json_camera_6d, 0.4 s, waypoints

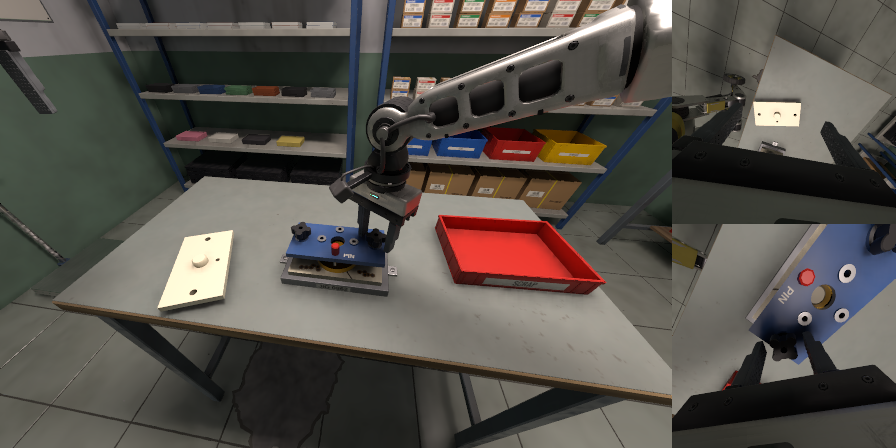R 78 26 437, 0 76 65, -70 -46 54, 52. L -431 -138 284, 0 77 64, -4 -64 77, 110. Base. Head 1 40. Camera 400, 0 -76 -64
{"right": {"position": [0.078, 0.026, 0.437], "rotation": [-0.711, 0.452, -0.539, -0.703, -0.461, 0.542], "gripper": 0.052}, "left": {"position": [-0.431, -0.138, 0.284], "rotation": [-0.999, 0.023, -0.031, -0.039, -0.643, 0.765], "gripper": 0.110}, "base": [0.000, 0.000, 0.000], "head": [0.023, 0.700]}

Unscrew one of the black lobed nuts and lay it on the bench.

{"right": {"position": [0.077, 0.026, 0.437], "rotation": [-0.743, 0.429, -0.513, -0.669, -0.480, 0.567], "gripper": 0.022}, "left": {"position": [-0.430, -0.138, 0.284], "rotation": [-0.999, 0.023, -0.031, -0.039, -0.642, 0.765], "gripper": 0.110}, "base": [0.000, 0.000, 0.000], "head": [0.023, 0.700]}
